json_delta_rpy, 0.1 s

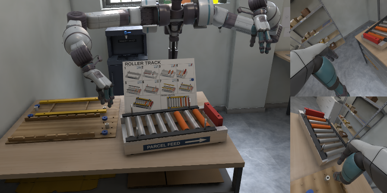R 748 -448 1003, 0 1 -100, 73 69 1, 15, tips 21 33 153, 23 83 155, 9 54 93. L 524 378 1180, 0 0 -100, -100 0 0, 119, tips 21 14 152, 30 -130 154, 6 -130 154. Base. Camera 1812 -271 1512, -91 1 -42, 4 100 -5

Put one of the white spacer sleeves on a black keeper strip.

{"right": {"position": {"x": -0.2, "y": -1.2, "z": -13.2}, "rotation": {"roll": -0.1, "pitch": 0.2, "yaw": 0.0}}}
